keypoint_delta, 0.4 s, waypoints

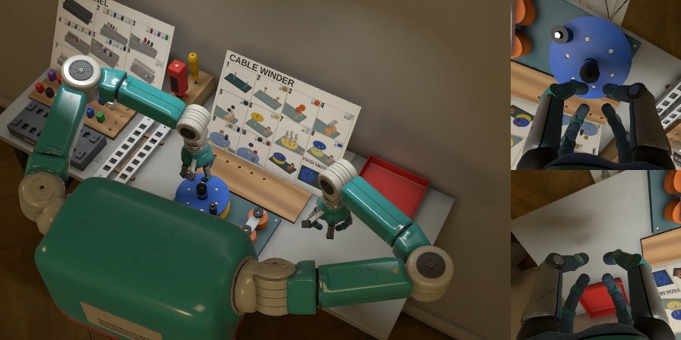R 197 1489 865, 0 100 -1, 8 1 100, 30, tips 0 -22 123, 22 0 123, 0 22 123, -22 0 123. L -140 1527 1053, 0 100 -1, -77 -1 -63, 30, tips 0 21 122, 22 0 123, 0 -22 123, -21 0 122. Base. Camera 1675, 1 82 57, 100 -1 0

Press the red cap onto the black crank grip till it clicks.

R500500500500500505500500496i500500500m500500500r500500500 L484541575525500478473501520t500501501i500500501m500500500r498500501 B500500500
